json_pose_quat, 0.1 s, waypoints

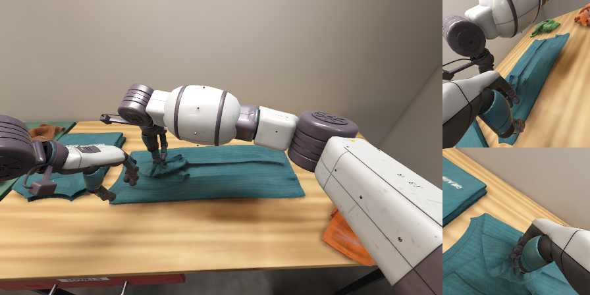R 711 230 897, -25 0 -97, 97 0 -25, 0, tips 21 51 154, 30 63 155, 7 61 153. L 534 275 958, 0 0 -100, -86 52 0, 39, tips 21 -28 153, 30 -88 155, 6 -88 154. Base. Head 0 41. Camera 229 0 1370, 75 0 -66, 0 -100 0
{"right": {"position": [0.711, 0.230, 0.897], "rotation": [0.090, -0.702, -0.701, 0.088], "gripper": 0.000, "thumb": [0.021, 0.051, 0.154], "index": [0.030, 0.063, 0.155], "middle": [0.007, 0.061, 0.153]}, "left": {"position": [0.534, 0.275, 0.958], "rotation": [0.001, -0.492, 0.871, 0.000], "gripper": 0.039, "thumb": [0.021, -0.028, 0.153], "index": [0.030, -0.088, 0.155], "middle": [0.006, -0.088, 0.154]}, "base": [0.000, 0.000, 0.000], "head": [-0.001, 0.722]}

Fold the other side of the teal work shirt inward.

{"right": {"position": [0.718, 0.230, 0.917], "rotation": [0.092, -0.702, -0.700, 0.090], "thumb": [0.026, 0.090, 0.134], "index": [0.028, 0.036, 0.142], "middle": [0.007, 0.053, 0.148]}, "left": {"position": [0.535, 0.274, 0.958], "rotation": [-0.002, -0.498, 0.867, 0.000], "gripper": 0.040}, "head": [-0.004, 0.721]}
